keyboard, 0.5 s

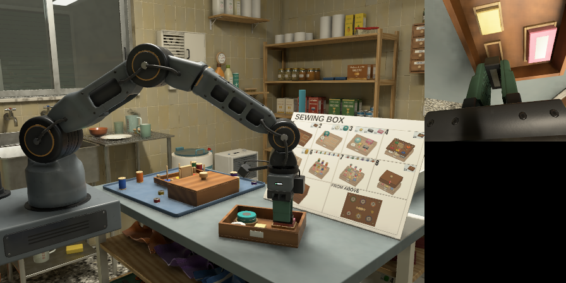R 159 317 821, 0 100 0, 37 0 93, 17. Base. Camera 381, 0 17 99, 100 2 0

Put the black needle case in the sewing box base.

> f21 x3
